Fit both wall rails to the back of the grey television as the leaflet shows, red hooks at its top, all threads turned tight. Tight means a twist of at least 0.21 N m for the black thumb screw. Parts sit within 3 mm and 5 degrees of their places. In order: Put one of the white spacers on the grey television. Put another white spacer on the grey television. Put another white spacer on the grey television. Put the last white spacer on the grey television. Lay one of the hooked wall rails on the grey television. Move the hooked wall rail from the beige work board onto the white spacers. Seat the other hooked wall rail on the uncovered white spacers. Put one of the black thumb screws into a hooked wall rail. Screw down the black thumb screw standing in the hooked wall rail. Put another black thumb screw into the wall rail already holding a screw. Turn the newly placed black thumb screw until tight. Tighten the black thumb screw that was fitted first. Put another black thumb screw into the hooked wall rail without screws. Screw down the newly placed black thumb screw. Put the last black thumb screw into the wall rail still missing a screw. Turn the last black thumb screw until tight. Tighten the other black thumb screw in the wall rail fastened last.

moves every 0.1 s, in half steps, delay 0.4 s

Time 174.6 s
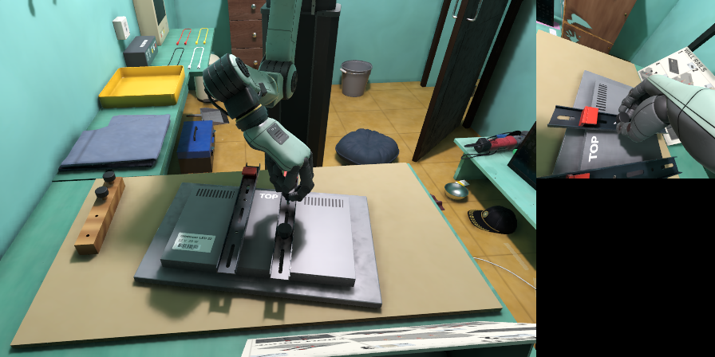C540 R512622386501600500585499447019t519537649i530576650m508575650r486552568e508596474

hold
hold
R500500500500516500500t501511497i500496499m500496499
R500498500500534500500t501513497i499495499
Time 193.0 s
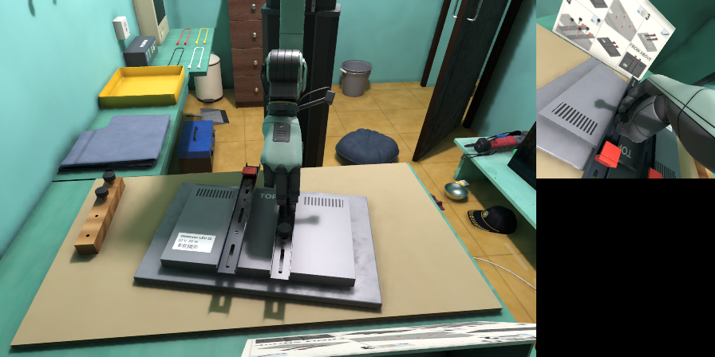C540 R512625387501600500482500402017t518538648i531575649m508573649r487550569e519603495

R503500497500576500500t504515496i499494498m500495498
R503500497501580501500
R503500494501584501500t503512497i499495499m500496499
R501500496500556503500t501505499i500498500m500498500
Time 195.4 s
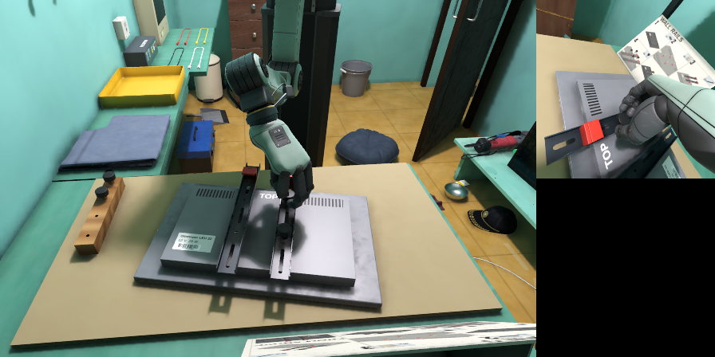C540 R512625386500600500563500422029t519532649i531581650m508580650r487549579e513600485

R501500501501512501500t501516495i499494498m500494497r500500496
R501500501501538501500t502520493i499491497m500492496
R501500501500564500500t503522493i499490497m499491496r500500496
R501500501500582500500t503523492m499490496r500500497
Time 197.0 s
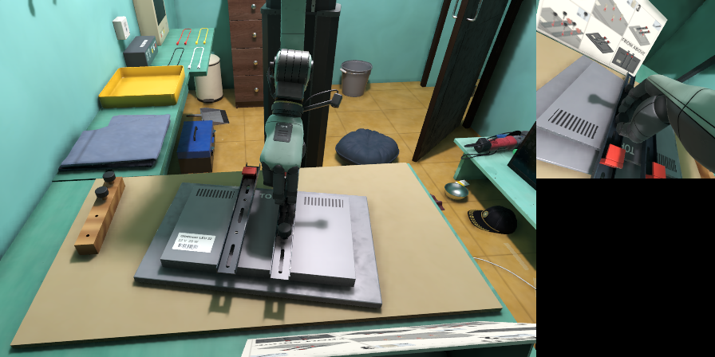C540 R512625387501600500470500405017t518538648i531575649m507573649r487551568e519603495

R503500497499582501500t504516495i499493498m500495498
R501500496501584501500t505520494i498492498m500493498
R501498496501560501500t505520494i498491498m500492497
R501498496500526500500
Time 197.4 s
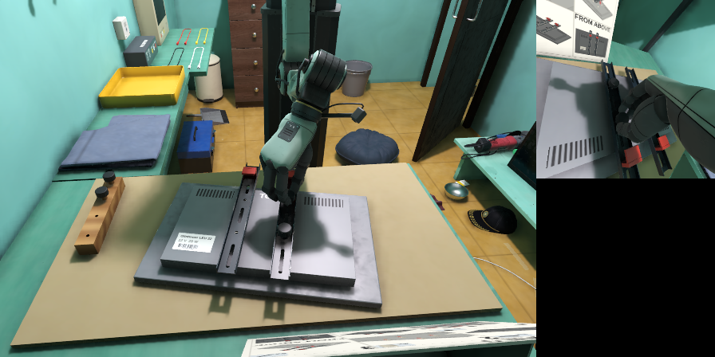C540 R512625387501600500425501434018t519537648i531575649m507573649r487551567e522602490

Rt505519494
R500498497500502500500t505518495m500493497
Rt504517495i499492497
Rt504515496i499493498m500495498
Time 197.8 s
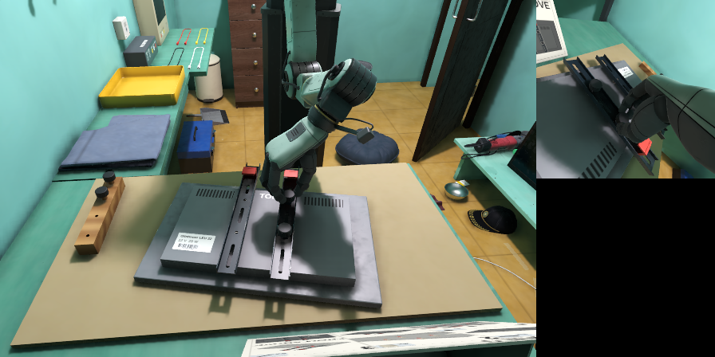C540 R513625387500600500403500477017t519538648i530576649m507573649r487551567e526598477

R500498497500494500500t502507498i499497499m500498499
R500498497500486500500t501500500i500500501m501500500
R500500497499462499500t500499500i500501500m500501500
R500500497499434499500m500501500
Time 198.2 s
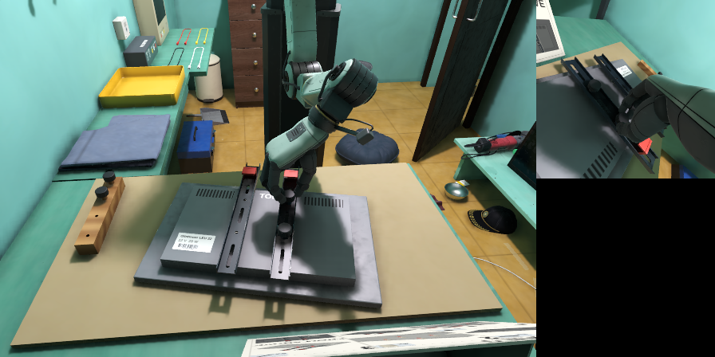C540 R513625387500600500402500479017t519538648i530575649m507573649r487551567e527598476

R500500500499420501500t500500499i500501500m500501500
R499500501499422501500t500499500i500502500m500501500
R499500501499428499500t500498500i500503500m500503500
R499500501499430499500t499498500i500502500
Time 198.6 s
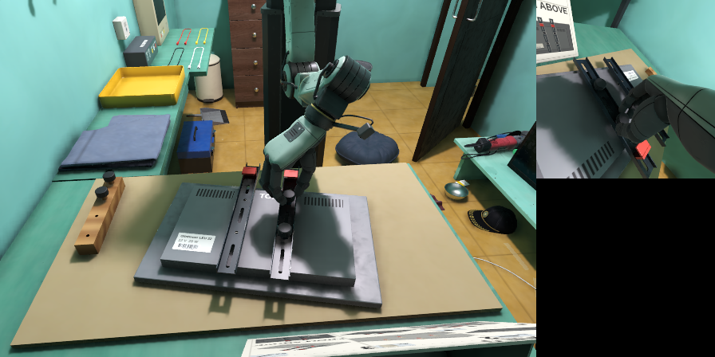C540 R513625386501600501409501458021t519536648i530577650m507575649r487551567e525599480

R499500501499432499500m500501500
R500500500499434499500t500499500m500502500r500498505
R500500500499434499500i500501500r500499506
R497500500499434499500m501502500r500499506
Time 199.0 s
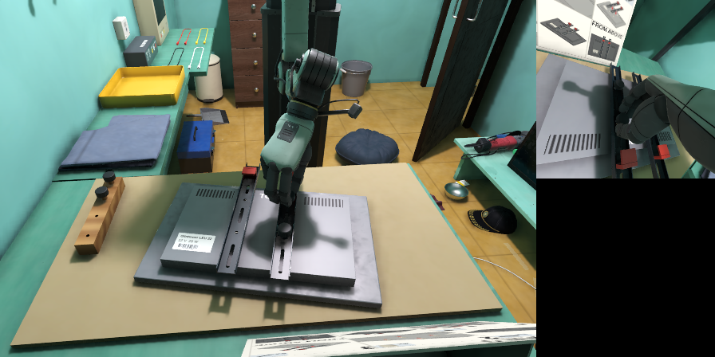C540 R513625387500600501448501415025t519534648i530579650m507577649r487551567e521602492

R497500500500432500500t500499500r500499507
R500502500500432500500
R500502500500428500500r500499504
R499500499501426499500
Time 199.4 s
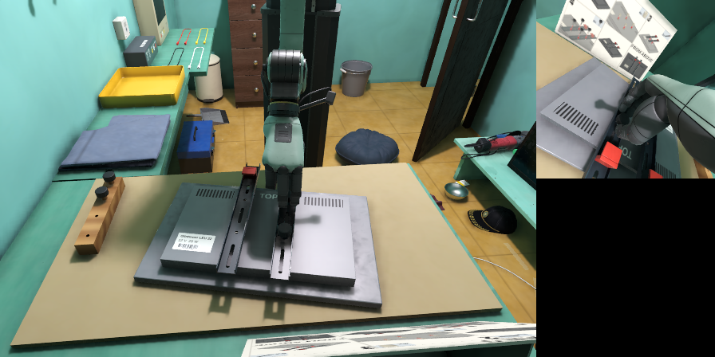C540 R513625387500600500497500400028t519533648i530580650m507580649r487550572e519603495

R499498499501422499500t500502500i500497500m500497500r500500501
R499500499501414499500t500503500i500496500m500496500
R499500499503420500500i500496500m500496500
R499500499501446501500t500503500i500496500m500496500
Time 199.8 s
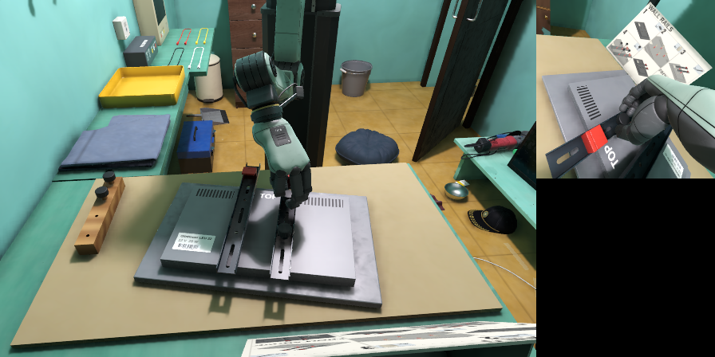C540 R513625387500600499549500413029t519532648i530580650m508580649r487548579e515601489

R500500500500478500500t501500500i501500500m499500500
R500500503501510499500t501510497i499495498m500496498r500500498
R500500503503536500500t502522493i498490496m500492496r500500496
R501500501501562501500t503526491i498488496m500489495
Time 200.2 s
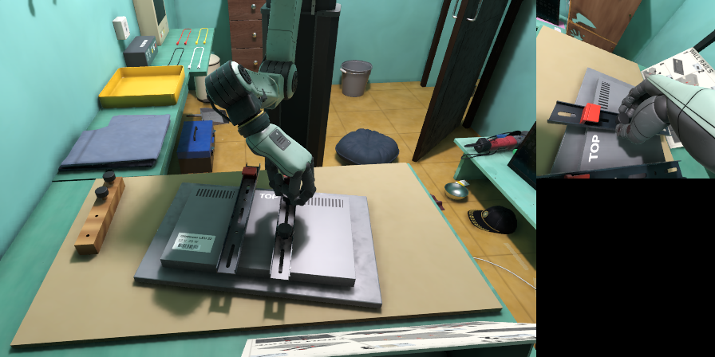C540 R512625386500600499589500455023t519534648i530576650m508576649r487548579e508597474

R501500501500578500500t504527491i498487496m499488495r500500496
R501498501500582500500r500500497
R503498500499578501500i498486496m499488495r500500497
R503500500499576501500t505524492i498487496m500488496r500501497
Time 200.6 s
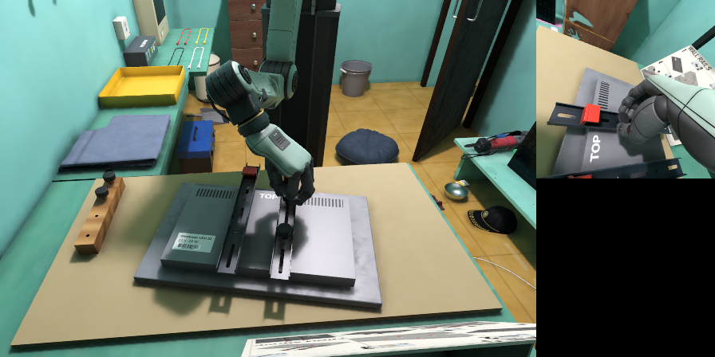C540 R512625386500600500582500443018t518537647i530575649m508574648r487549577e508597474

R503500500499572501500t505522493i499489497m500490497r500501497
R503500500500568500500t504519494i499490497m500492497r500501497
R503500500500568500500t504515496i499492498m499494498r500501497
R503500500500568500500t503513497i498493498m499495498
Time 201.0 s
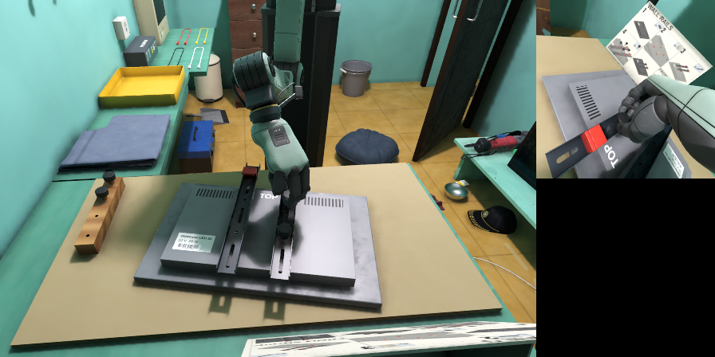C540 R512625387500600500535500406017t518538648i530574649m508574648r487549573e514601488

R503500500500568500500t503512497i498494498r500501498
R503500500501568501500t503510497i499495498m500497498r500501499
R503500497501570501500
R503500497500574503500i499494498
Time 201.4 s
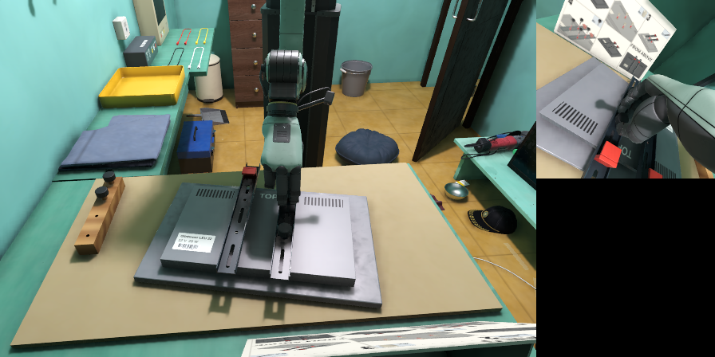C540 R512625387501600500483500401018t518537648i531574650m508573649r487550569e519603495

R503500497500576503500t504515496i499492498m500494498
R503500497500580500500t504519494i499491497m500493497
R503500497500584500500
R503500497501558501500t502509498i499496499m500496499
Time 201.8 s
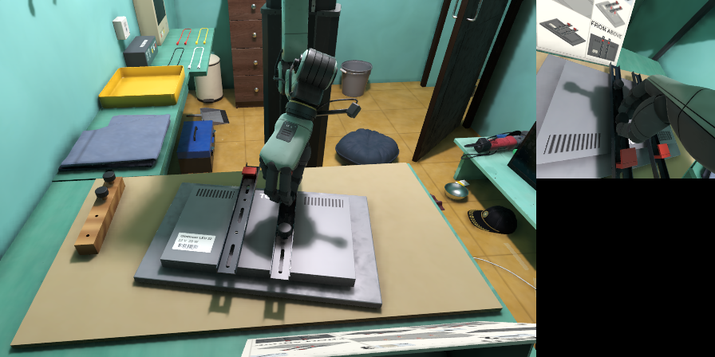C540 R512625387501600500436501423018t518537648i531575649m507573648r487551567e521602492

R501498499501516501500t500499500i499500500m499500500
R501500499500472500500i500501500m500501500
R500500500500438500500t501499500i500501500
R500500500500422500500t501499500i500501500m501501500
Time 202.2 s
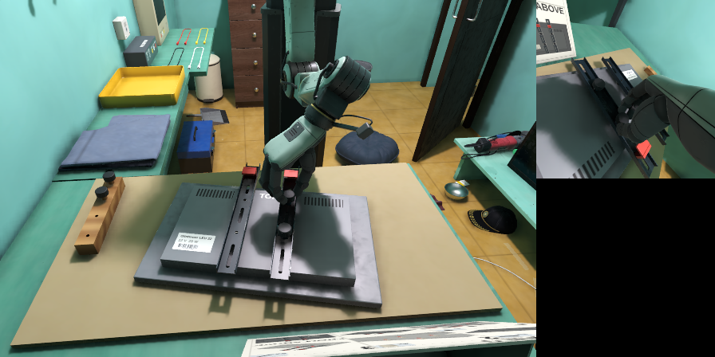C540 R513625387500600499404500471018t518537648i531574649m507574648r487551567e525599480

R500500500500422500500t500498500i500502500m500501500
R500500500499426499500t500498500i500502500m500502500
R499500501499428499500
R499500501499430499500
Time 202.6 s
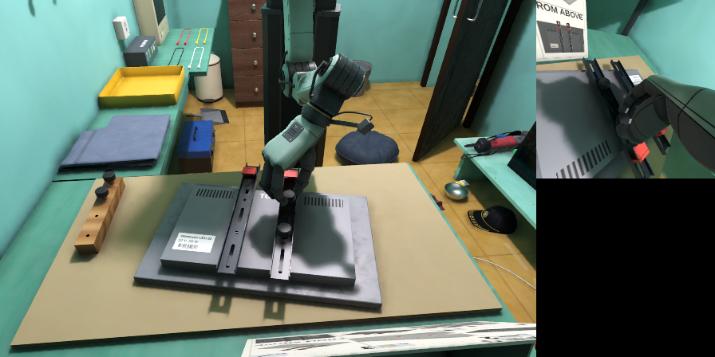C540 R513625387500600500416500446021t519535648i531576650m507575649r487551567e524600483

R499500501499432499500i500502500m500502500r500498505
R499500501499434499500t501499500m500503500r500497508
R499500499500434500500t501499501m501502501r500498509
R499500499500434500500m501501501r500499507
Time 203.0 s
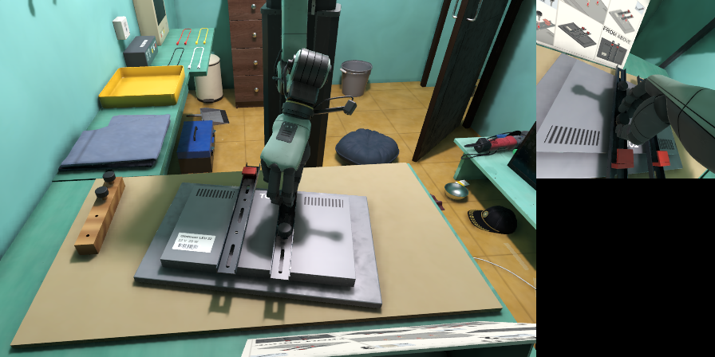C540 R513625387500600501459501409025t519533648i531578650m507577649r487551567e521602494

R499500499500434500500r500500504
R500500500500430500500t500499500m500501500r500500502
R500500500500424500500
R499500499501420499500t500504500i500498500m500497500r500500501
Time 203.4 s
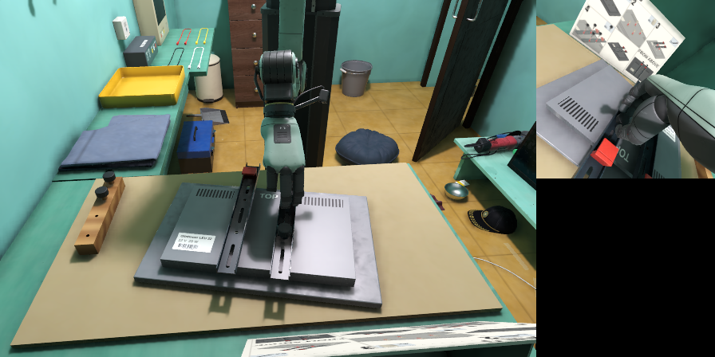C540 R512625387500600500509500400029t519532648i531580650m508580650r487548576e518603494

R499500499501416499500t500505500i500496500m500495500
R497500500501420499500t500505500m500495500
R499500499501444499500t500499500i500496500m500496500
R500500500503474500500t500507498i499499500m500498499r500500499
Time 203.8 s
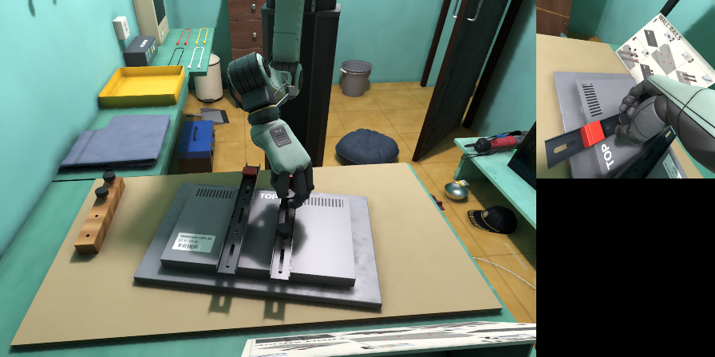C540 R513625387499600499560500420030t519532649i531580650m508581650r487548579e514601486

R501500501501506501500t501516495i499495498m499495497r500500496
R500500500501534501500t502521493i499493497m499493496
R501498501500560500500r500500496
R501498501500578500500t503522493i498491497m500492497r500500497
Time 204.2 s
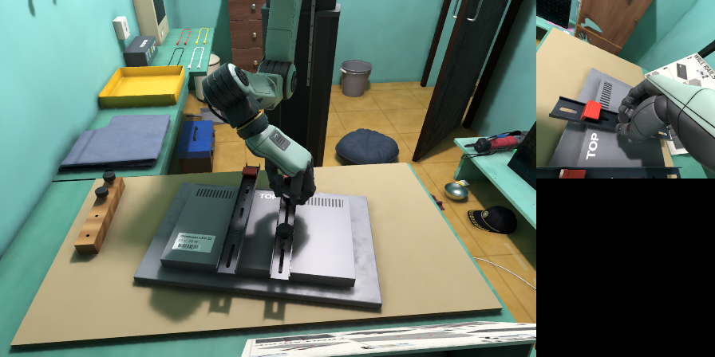C540 R512625386501600499591499459022t520534649i531576650m508575650r487548580e508596472

R503498500500582500500t503523492i498490497m500491497r500500497
R503498500500580500500r500501497
R503498500499576501500r500501497
R503498500499572501500t503522493r500501497
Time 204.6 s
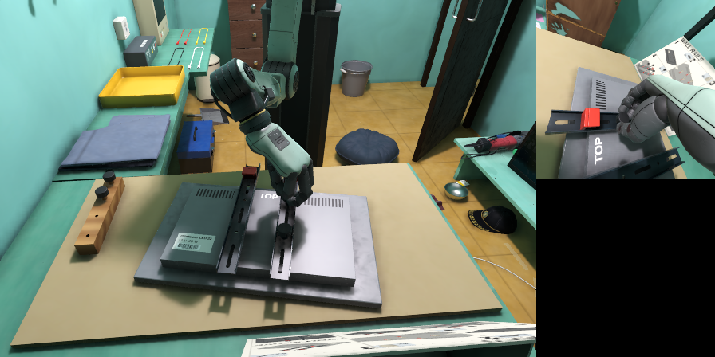C540 R512625387500600500574500432018t519538648i531576649m507574648r487548575e510598478

R503498500500570500500t503521493m500492497r500501497
R503498500500568500500t503519494i499492498m500493497
R503498497499568501500t503518495r500501498
R503498497499568501500t503517495r500502499
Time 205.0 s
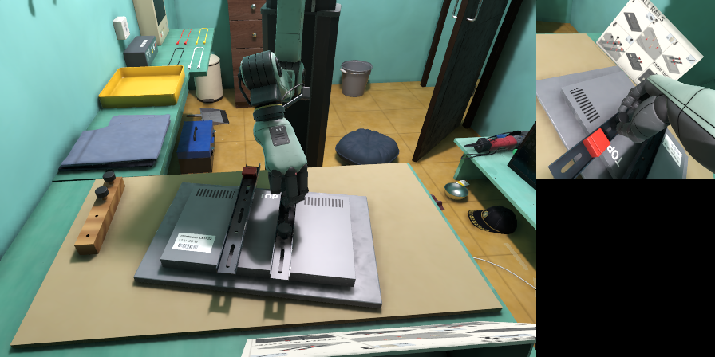C540 R512625387500600500524500403017t519538648i531575649m508574649r487549571e516602491

R501498499500568500500t503517495i499493498m500494498
R503500497500570500500t503516495m500495498
R503500497500574500500t503515496i498494498
R503498497501576501500
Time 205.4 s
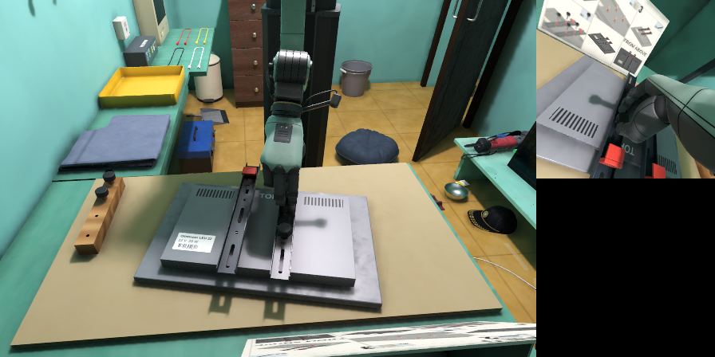C540 R512625387500600500472500404018t518538648i531575649m508574649r487551568e519603496

R501500496501580501500t504514496
R500500497501584501500
R501498499499568501500
R501498499500534503500t503516495i499493498
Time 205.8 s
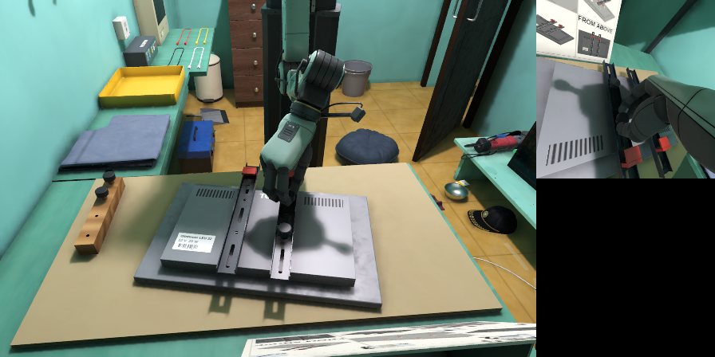C540 R513625387501600500427500432018t518538648i531575649m508574649r487552568e522602491

R500498497
hold
hold
R499498499500492500500t502508498i500496499m500497499
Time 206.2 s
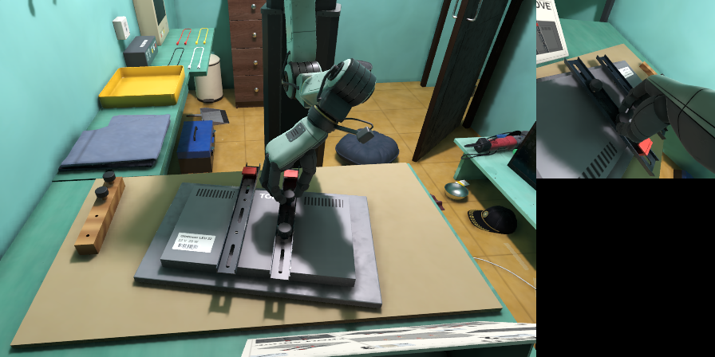C540 R513625387500600499403500478018t519538648i530576649m508574649r487552568e526598478

R499498499499480499500t500499500i500499500m500499500
R499498499499454499500i500501500m500501500
R499500499500426500500
R500500500500418500500t500500499i500502500m500501500
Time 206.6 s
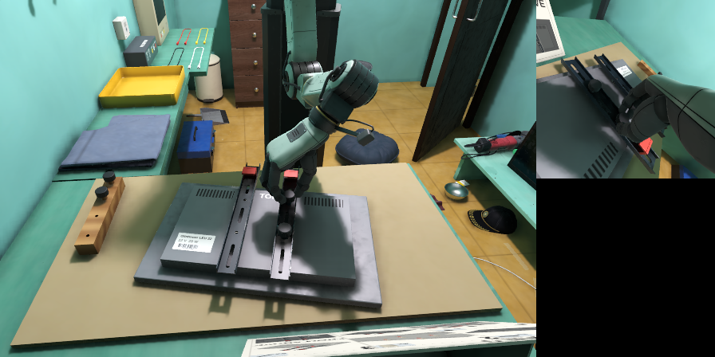C540 R513625387500600500402500478018t519538648i530576649m508574649r487552568e527598476

R500500500499424499500m500501500
R500500500497428500500t500498500i500502500m500503500
R499500501497430500500m500503500
R499500501499432499500t499498500m500502500
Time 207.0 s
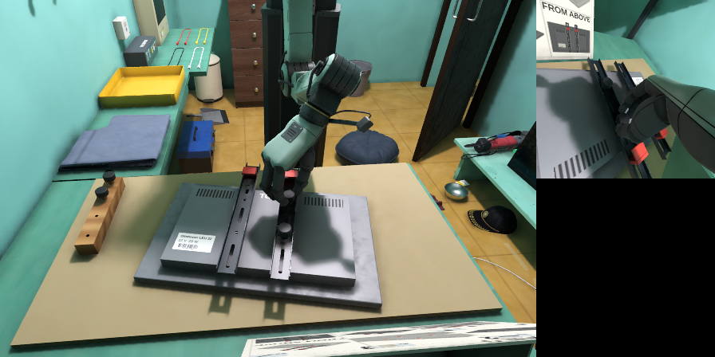C540 R513625386500600501420500440022t519535648i530577649m508575649r487552568e524601485

R499500501500434500500t500499500
R499500499500434500500t500499500m500501500r500498505
R499500499500434497500i500501500r500499506
R499500501500434497500m500501501r500499506
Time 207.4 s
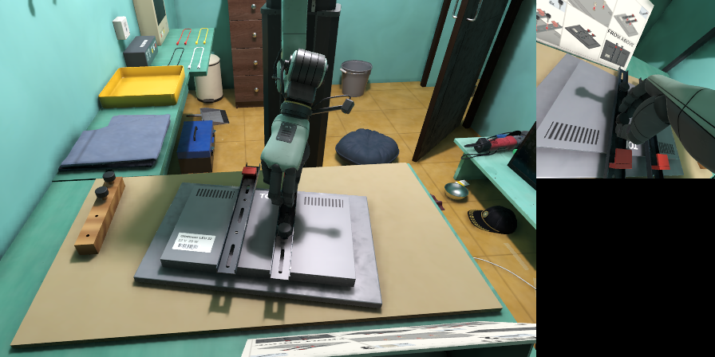C540 R513625387500600500463500407026t519534648i531579649m508579649r487552568e520603494

R499500501500432500500t501499501m501501501r500499506
R499500499500428500500r500498505
R499500499501424499500i500501501m500499500r500498504
R499500499501420499500t500504500i500497501m500495500
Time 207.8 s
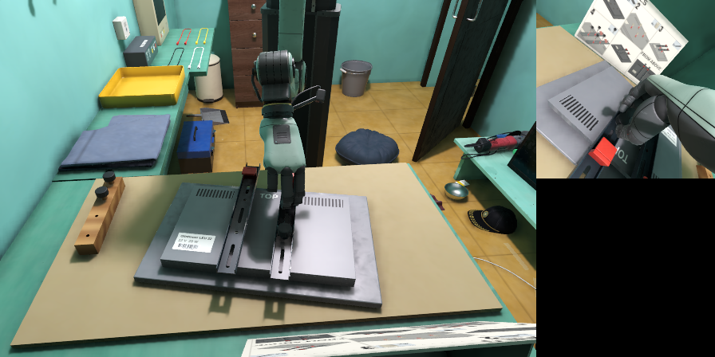C540 R513625386500600500514500401028t519533648i531579649m508580649r487551573e518602494

R499500499500416500500t500506500i500496500m500495500r500500501
R500500500501428501500t500503500i500497500m500499500
R500500500503454500500t500507498i500497499m500498499r500500499
R500500500503484500500t501514496i499494498m500495497r500500496
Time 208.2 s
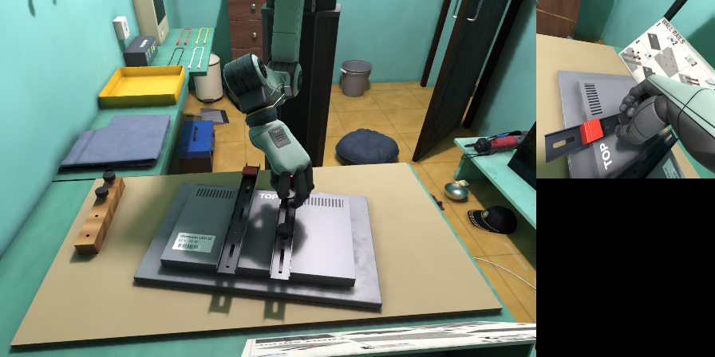C540 R512625386500600499565500424029t519532649i531580650m508580650r487548579e513600485

R500500500501514499500t501517495i499492498m499493497
R501500501500542500500t501518494i499492497m499493497r500500496
R501500501501566501500t502519494i499492497r500500497
R503500500501582501500i499491497m500493498r500500497
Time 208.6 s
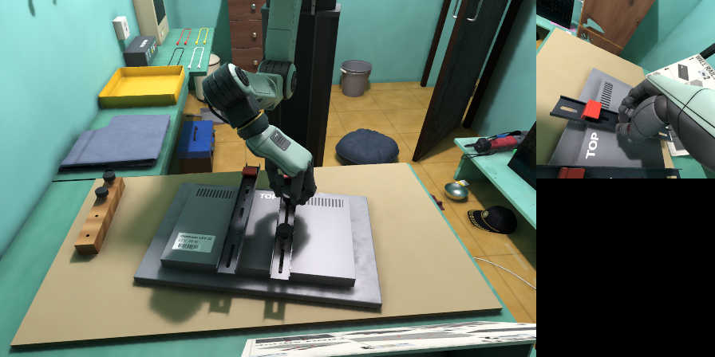C540 R512625386500600499591500459021t520536649i531576650m508575649r487548579e508596472

R503500500500582500500t503519494r500501497
R503500500499578501500i498491498r500501497
R503500500499574501500t503518495i498492498m500494498r500501497
R503500500500572500500t503517495r500501497
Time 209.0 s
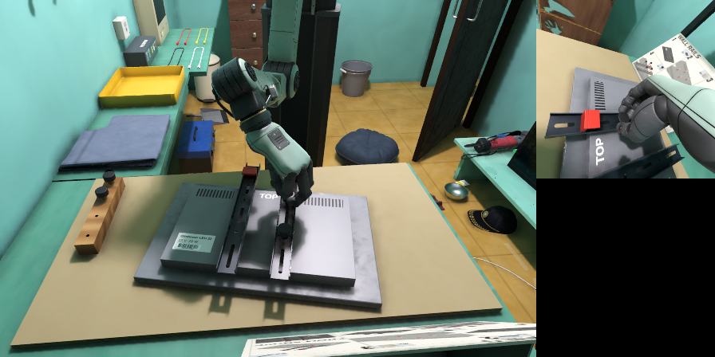C540 R512625386500600501570500429018t519538648i531575649m507574648r487548574e510598479

R503500500500570500500t503515496i499493498m500495498
R503500500499568501500t503514496i499494498m500496498r500501498
R503500500499566501500t503513497m500496499r500502499
R503500497500568500500m500497499
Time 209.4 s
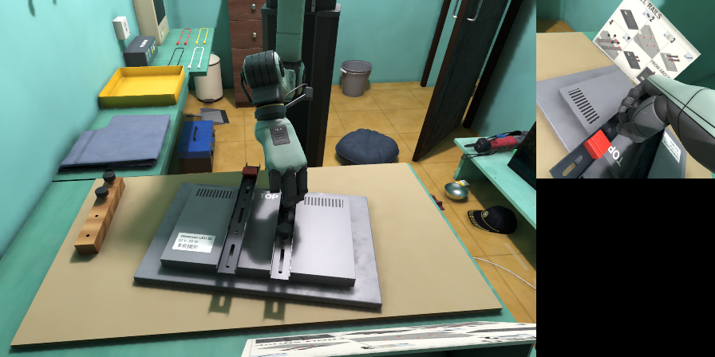C540 R512625387500600500520500402018t519537648i531575650m508573649r487550570e516602491

R503500497500570500500t503512497i499495499
R503500497500570500500
R501500499501572501500t504511497
R503500497501576501500t504510497m500497499
